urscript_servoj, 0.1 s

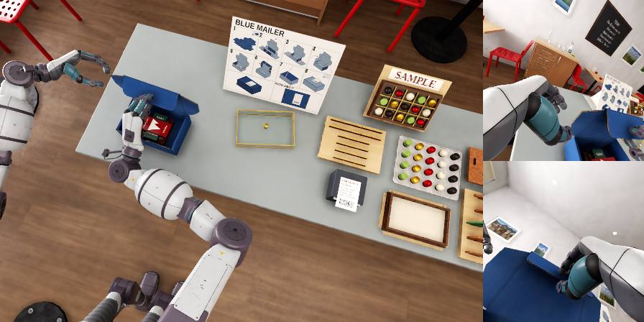R joints 66 16 -86 92 -61 -84 100, 765 112 991, 95 -6 -30, 29 -3 96, 17, tips 21 40 154, 29 74 155, 6 79 157. L joints 47 33 -5 73 86 -62 11, 828 325 969, 3 -87 -50, -100 -4 0, 42, tips 21 -27 153, 30 -89 154, 6 -89 154. Torso joints 519. Base. Camera 375 -328 1936, 29 6 -96, 29 -96 2
servoj([1.1443, 0.2840, -1.5060, 1.6087, -1.0677, -1.4595, 1.7423]) # right
rq_move(219) # right
set_thumb([0.021, 0.040, 0.154]) # right
set_index([0.029, 0.074, 0.155]) # right
set_middle([0.006, 0.079, 0.157]) # right
servoj([0.8142, 0.5721, -0.0915, 1.2800, 1.5046, -1.0822, 0.1901]) # left
rq_move(165) # left
set_thumb([0.021, -0.027, 0.153]) # left
set_index([0.030, -0.089, 0.154]) # left
set_middle([0.006, -0.089, 0.154]) # left
set_torso([0.519])
set_base([0.000, 0.000, 0.0000])

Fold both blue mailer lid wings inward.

servoj([1.1368, 0.2830, -1.5032, 1.6030, -1.0596, -1.4539, 1.7471]) # right
rq_move(185) # right
set_thumb([0.022, 0.030, 0.152]) # right
set_index([0.030, 0.087, 0.153]) # right
set_middle([0.006, 0.085, 0.153]) # right
servoj([0.8151, 0.5723, -0.0913, 1.2811, 1.5046, -1.0825, 0.1912]) # left
rq_move(166) # left
set_thumb([0.022, -0.027, 0.153]) # left
set_middle([0.006, -0.090, 0.154]) # left
set_base([0.000, 0.000, -0.0004])
